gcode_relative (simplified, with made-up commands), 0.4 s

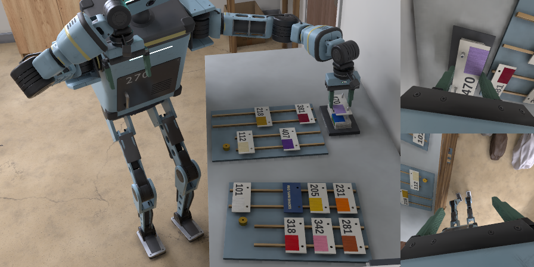R 398 -167 363, 0 0 -100, 0 -100 0, 110. L 569 541 79, 0 0 -100, -49 -87 0, 55. Base. Camera 1655 -552 1088, -73 35 -59, 49 87 -9

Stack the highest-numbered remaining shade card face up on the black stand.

T2 G91 G1 X-0.2 Y0.0 Z-23.0 A0.0 B0.0 C0.0 S47.0
